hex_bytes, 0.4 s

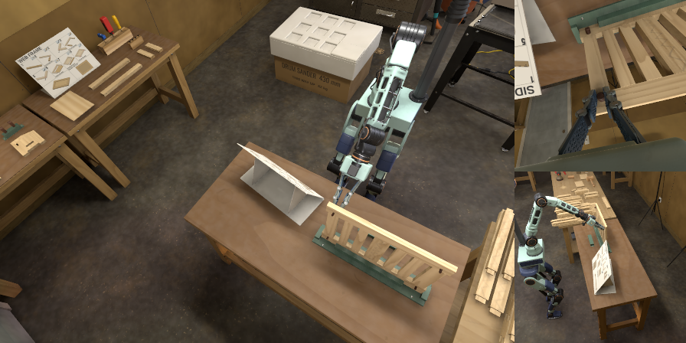R 200 1045 525, -41 70 -58, 82 0 -57, 17. Base. Camera 1353, -9 83 55, 99 11 0

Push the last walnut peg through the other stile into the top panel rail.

7B680384A800800800FFF800800800
